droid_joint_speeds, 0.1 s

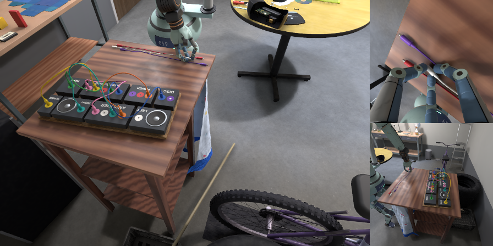R joints -23 14 130 28 25 85, 310 207 889, -1 27 -96, 3 -96 -27, 15, tips 0 -18 147, 12 7 147, -14 8 147. Torso joints 245. Base. Camera 1146 456 1478, -60 -21 -77, -27 96 -5

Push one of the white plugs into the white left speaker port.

[0.04, 0.01, 0.04, 0.25, -0.04, -0.26, 0.92, 0.000, 0.022, -0.011, 0.018, 0.007, -0.012, 0.039, -0.025, -0.009, 0.000, 0.000, 0.000, 0.00]
